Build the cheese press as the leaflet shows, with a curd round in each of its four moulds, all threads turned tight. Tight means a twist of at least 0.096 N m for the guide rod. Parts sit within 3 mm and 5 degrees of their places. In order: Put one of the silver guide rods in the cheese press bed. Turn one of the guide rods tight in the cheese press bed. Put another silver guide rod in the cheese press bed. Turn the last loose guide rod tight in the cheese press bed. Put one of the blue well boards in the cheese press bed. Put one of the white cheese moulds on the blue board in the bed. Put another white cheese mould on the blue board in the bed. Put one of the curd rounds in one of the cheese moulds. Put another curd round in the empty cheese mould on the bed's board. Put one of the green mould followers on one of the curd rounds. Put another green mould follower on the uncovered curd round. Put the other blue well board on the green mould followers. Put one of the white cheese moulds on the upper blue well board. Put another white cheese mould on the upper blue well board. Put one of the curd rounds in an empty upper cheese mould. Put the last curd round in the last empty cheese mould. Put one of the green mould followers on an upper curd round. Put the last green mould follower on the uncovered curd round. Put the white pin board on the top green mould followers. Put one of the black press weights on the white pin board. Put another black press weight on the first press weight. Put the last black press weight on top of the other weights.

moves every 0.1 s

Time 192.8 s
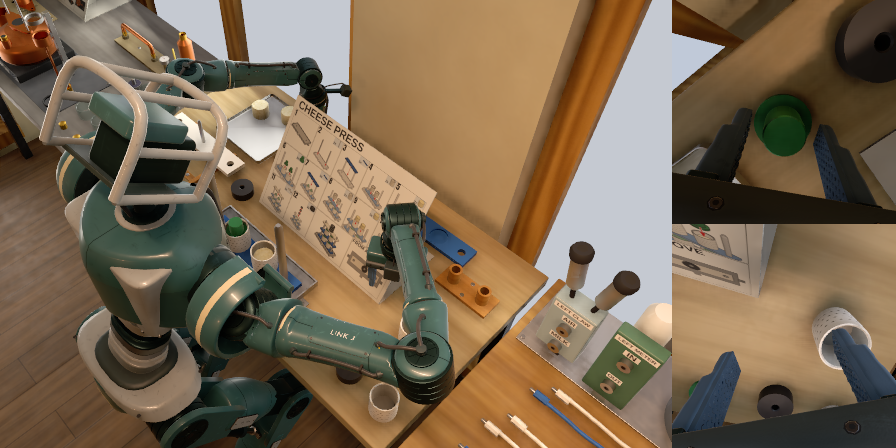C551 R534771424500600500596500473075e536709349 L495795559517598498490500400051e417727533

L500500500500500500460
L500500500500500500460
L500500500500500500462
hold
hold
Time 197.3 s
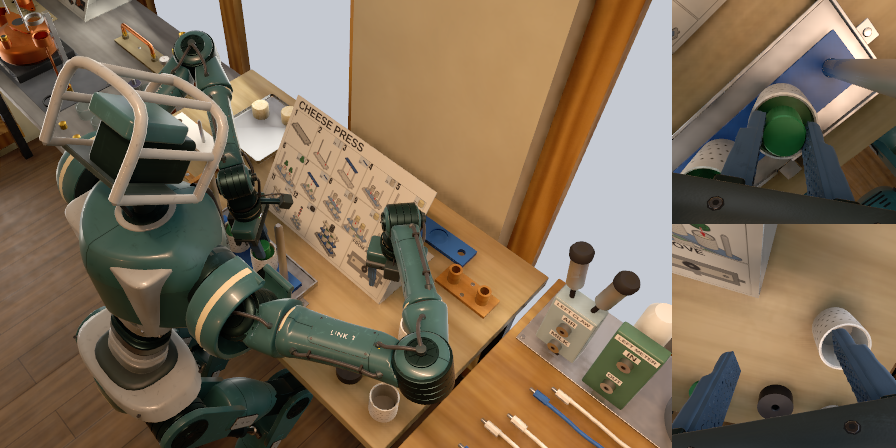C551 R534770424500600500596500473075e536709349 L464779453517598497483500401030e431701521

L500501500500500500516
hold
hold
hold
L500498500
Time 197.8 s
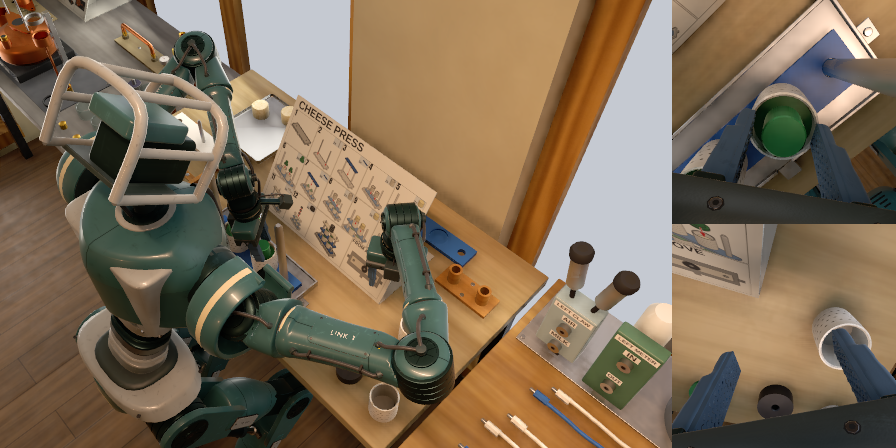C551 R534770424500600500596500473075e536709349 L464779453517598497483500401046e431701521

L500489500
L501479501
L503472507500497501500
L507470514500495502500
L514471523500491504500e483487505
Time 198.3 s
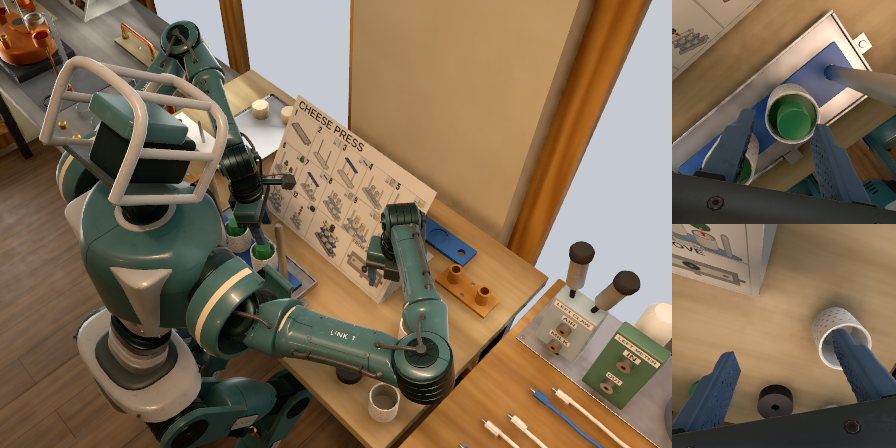C551 R534770424500600500596500473075e536709349 L466766457515599498488500401046e425696523

L520471530500487505500
L525472531500486506500
L527474530500486506500
L528474530501486506500
L527476529500486505500
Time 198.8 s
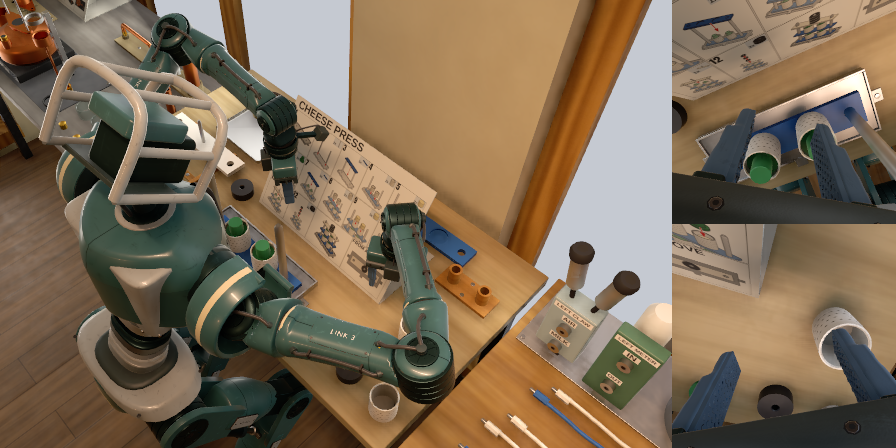C551 R534771424500600500596500473075e536709349 L480751474504600500515500401046e421692523

L523480524500488504500
L517485518500491503500
L509491510500495502500
L503497503
hold
hold
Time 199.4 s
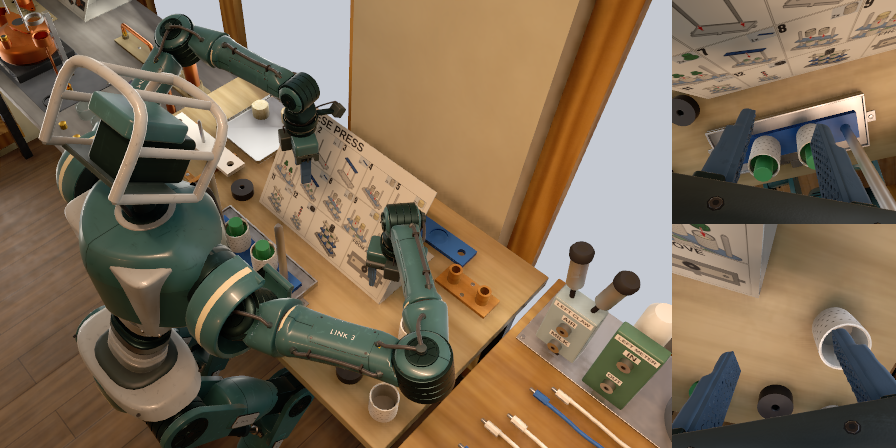C551 R534770424500600500596500473075e536709349 L486745481500600500526500404046e424691521

hold
B499496503
B496491509
B494484515
B492478520
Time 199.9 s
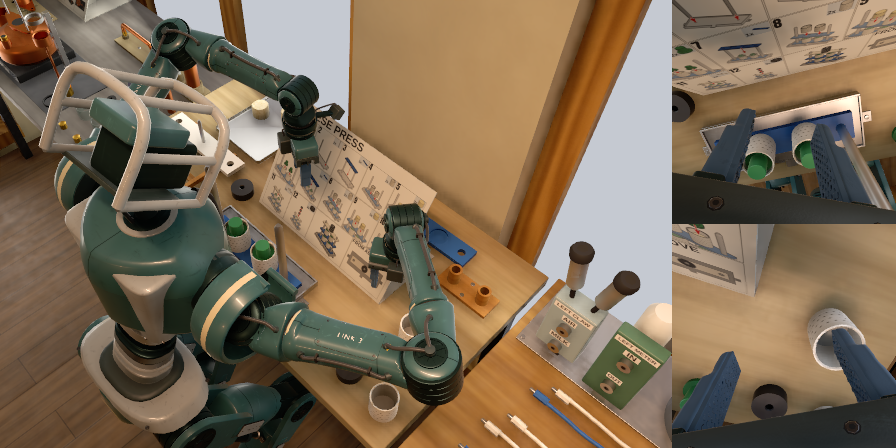C551 R535770423500600500597500476075e539709348 L486745478500600500529500404046e422691518

B490473524
B489470528
B488467531
B488465532
B488465532
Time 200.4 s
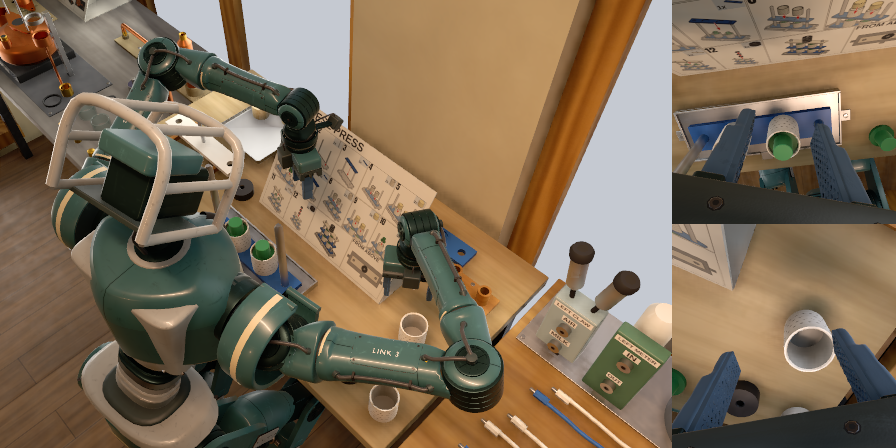C551 R542770419500600500599500487075e554709345 L486745468500600500540500408046e419691502

B488467531
B489470528
B490473525
B492477521
B494483516
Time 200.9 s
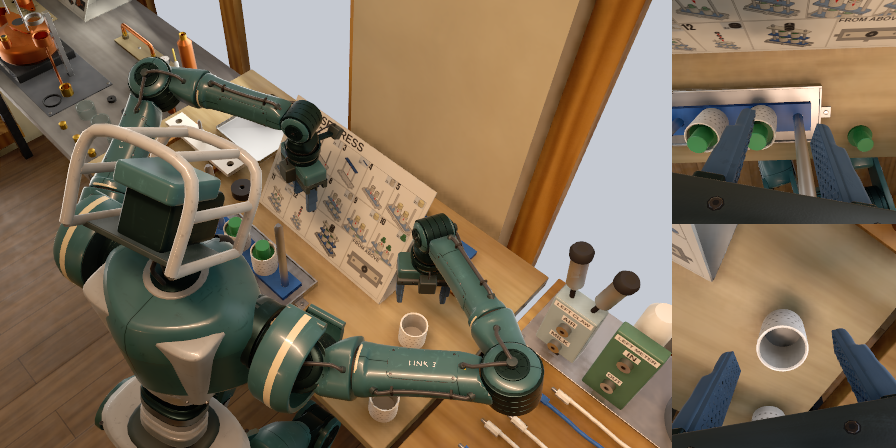C551 R548771416500600500600500497075e567709344 L488745460500600500549500413046e417691486

B496490510
hold
hold
hold
hold
hold
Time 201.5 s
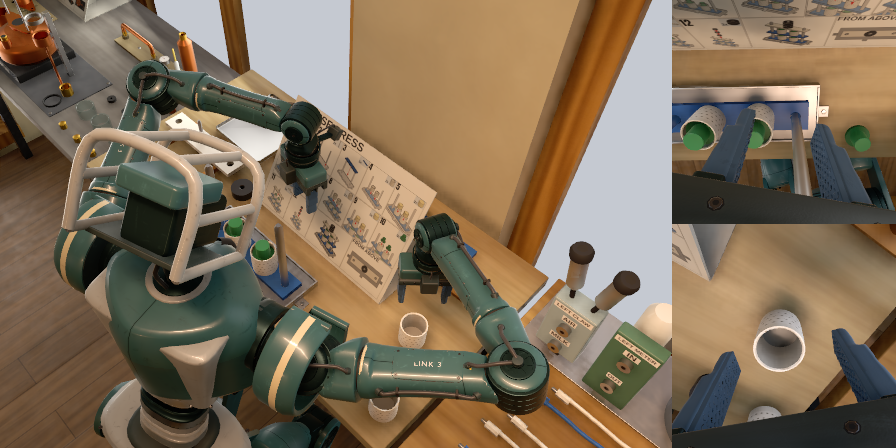C551 R548770416500600500600500498075e570709345 L488745460500600500549500413046e417691484

R503498503499504500500 L494503510500501500518
R507497507499509500500 L488505521500502500500
R511495510498514500500 L482508532500502500500
R513494512497518500500 L478510538500503500500
R514494513497519500500 L476511542500503500500
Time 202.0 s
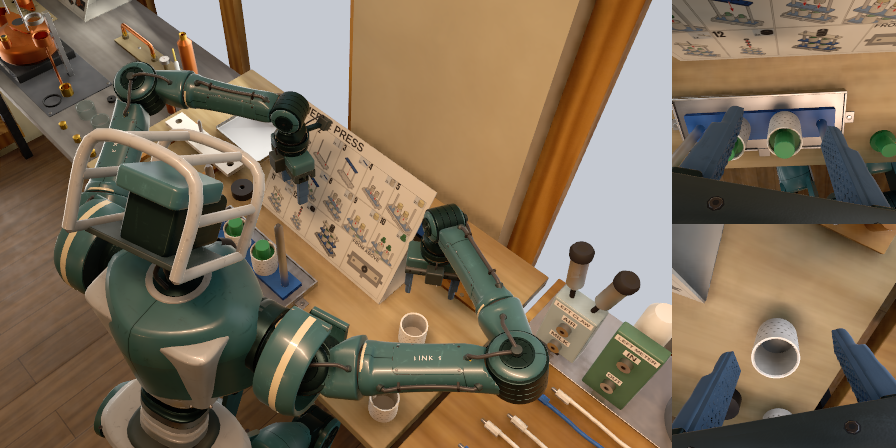C551 R553768420500600497598500478075e570707349 L480749472500600500546500411064e407696488

R514494514497519501500 L476511544500503500500e470511507
R514493514497519501500 L476511543500504500500e472510505
R514493513498519501500 L476511543500504500500e474511504
R513493514498519501500 L475512544500503500500e475511503
R513494515498519501500 L475511544500503500500
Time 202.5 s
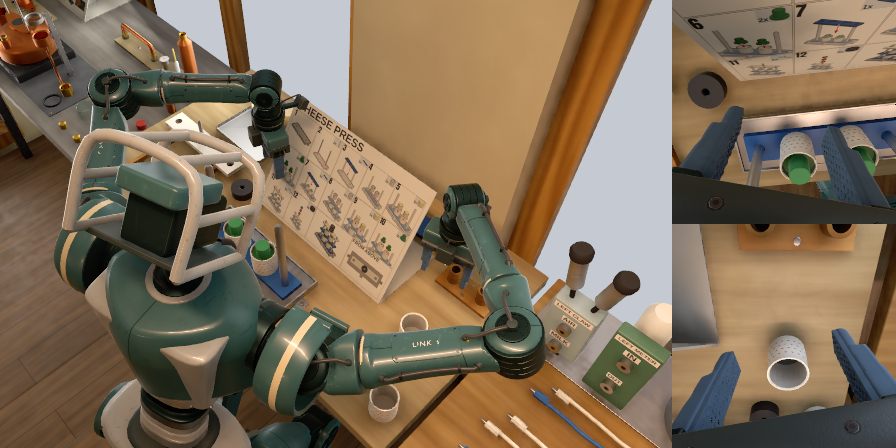C551 R560765428495600493583500445075e569703357 L467755496500600500540499409064e392702491

R512493515498519501500 L476511544500503500500
R512493515498519501500e497492516 L475512543500503500500
R512493516498519502500 L475511543501504500500
R511494517498519502500 L475511543501504500500
R509495517498518502500 L476511543501503500500
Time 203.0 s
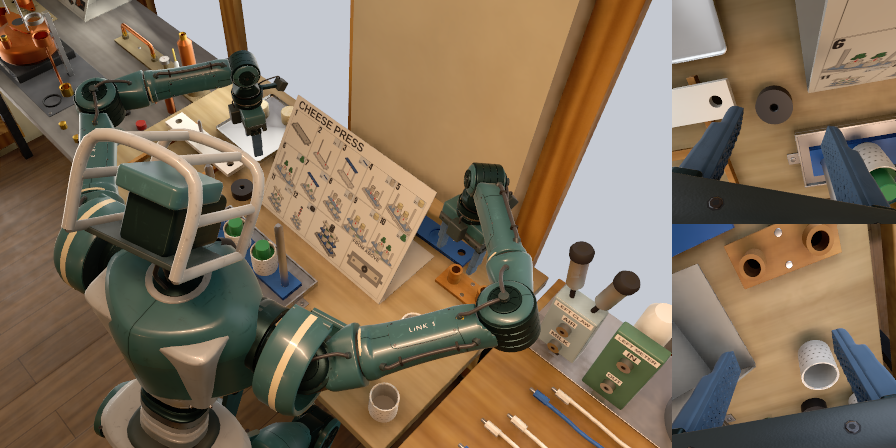C551 R567761436489599492558500419075e568701366 L453761520500600500534500406064e384708492

R509495518499519502500 L476511544500503500500e498506501
R508496519499519502500 L476511544500504500500
R507498520499519502500 L477510543501504500500
R505500521499519502500 L476511543501503500500
R504501522500519502500 L478510542501503500500
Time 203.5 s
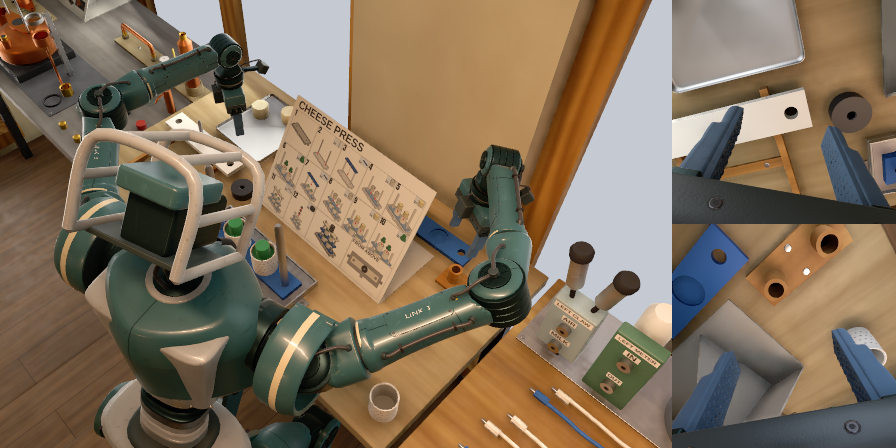C551 R570759447482598495526500403075e566701376 L439767544500600499528499404064e385713493

R504503523500519503500e494500520 L481509536501503500500
R503504523500518503500 L486507527
R501507523500518502500 L492503515501501500500
R500510523500518502500
R500513523501519502500
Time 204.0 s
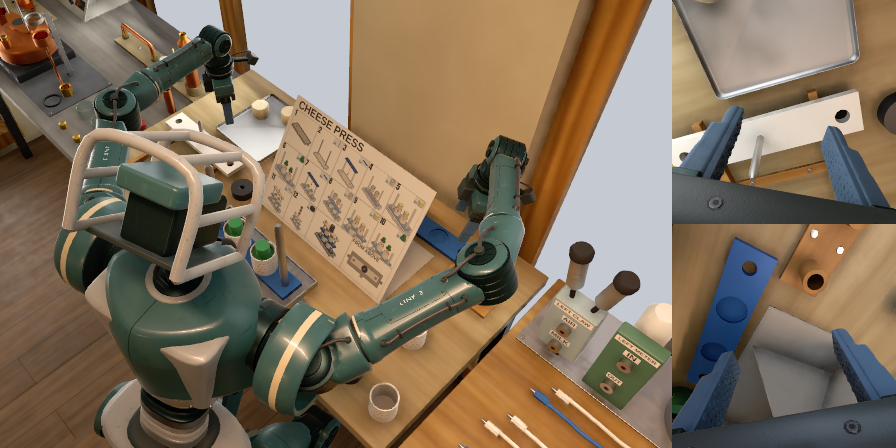C551 R572762460476597502491499400075e563703387 L433770555500600500525500403064e391716494

R499516523501519502500 L501500500
R498519522501519502500
R496521521501518502500
R495520518502517502500
R494519516502515502500
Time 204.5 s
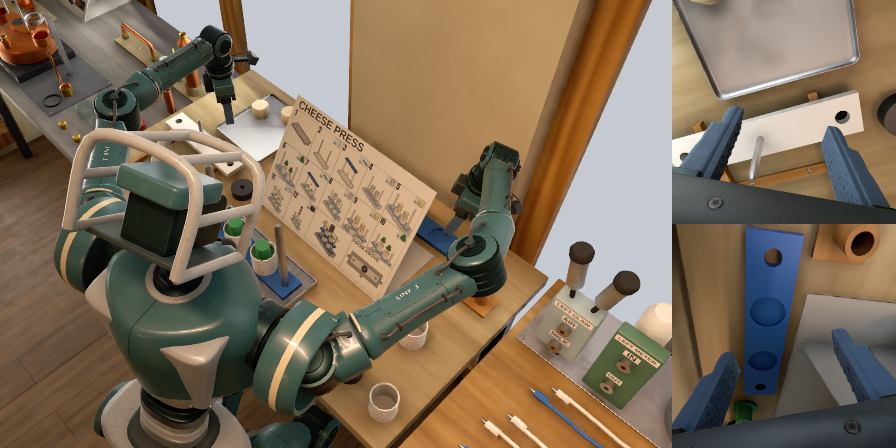C551 R570772471474596512457500410075e562709394 L433770556500600500525500403064e391716494

R495518514501513502500
R494518513501513501500
R494516512502512501500
R493515510502511501500
R493514509501510501500
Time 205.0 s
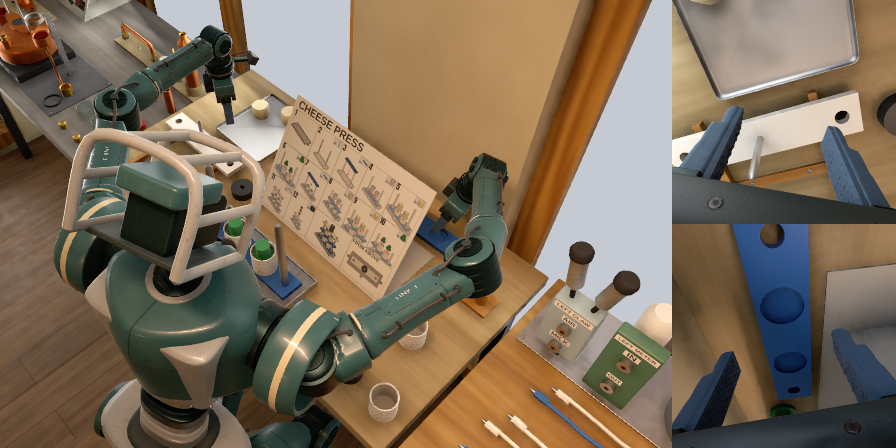C551 R567782478474594521437500423075e561714396 L433770555500600500525500403064e391716494

R493512508501509501500
R496507504
R499503501500502500500
hold
hold
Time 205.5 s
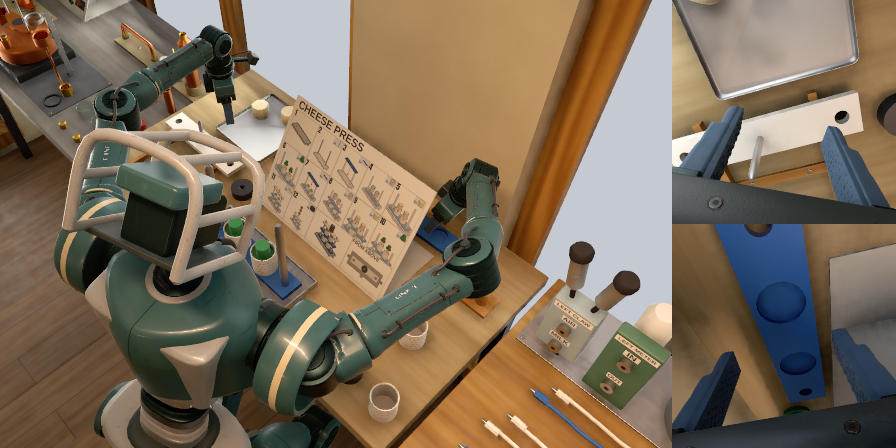C551 R565785481476594524430500429075e561715397 L433770555500600500525500403064e391716494

hold
R500499500
hold
R500499500
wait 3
R497510504
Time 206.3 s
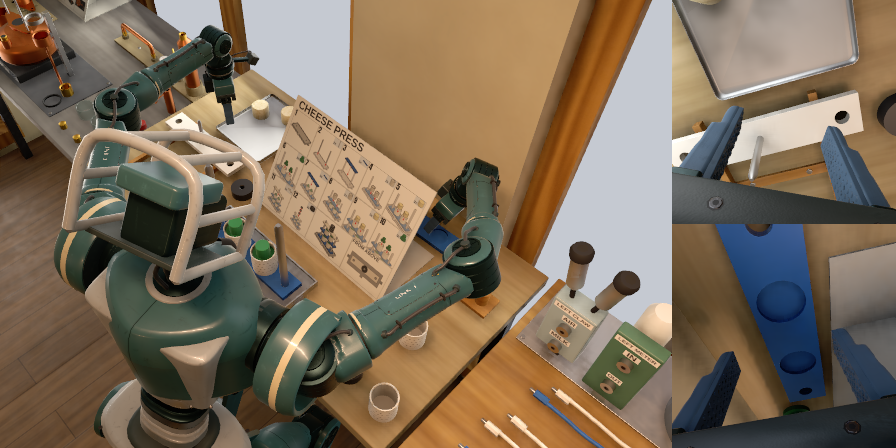C551 R565785481476594524430500429075e561715397 L433770555500600500525500403064e391716494

R494520507
R493525508
R494522507
R495519505
R496514504
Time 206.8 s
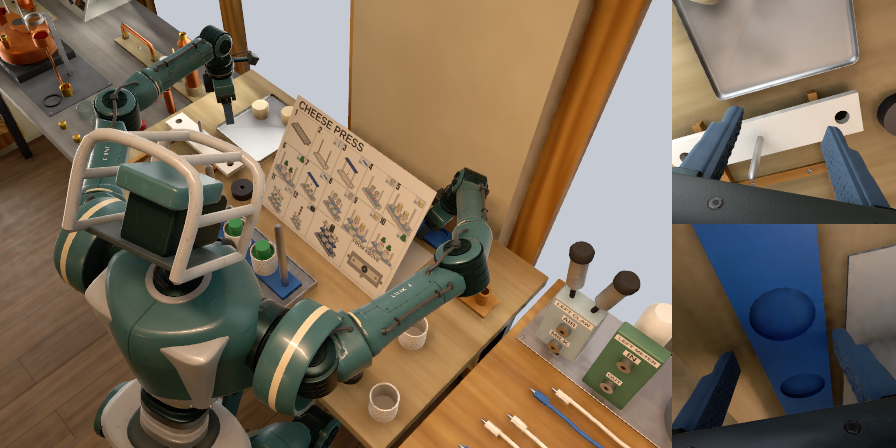C551 R562797484475594523430500428075e559722402 L433770555500600500525500403064e391716494

R498508502
hold
hold
hold
R500500500500500500460 L491494492500501500500
R500499500500500500460 L481487483500502500500e467489495
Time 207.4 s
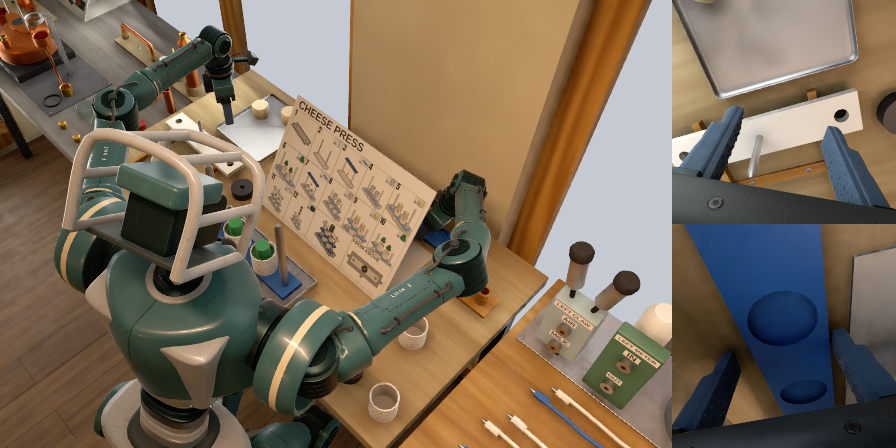C551 R561798485475594524430500429070e558723402 L432770554500600500524500403064e388715493

R500492500500500500460 L471481475500503500500
R500484500500500500460 L466478470499503500500
R501476500500500500490 L463475467499504500500
R502469500500499500490 L464475467499504500500
R504463499500498500490 L469479472499503500500
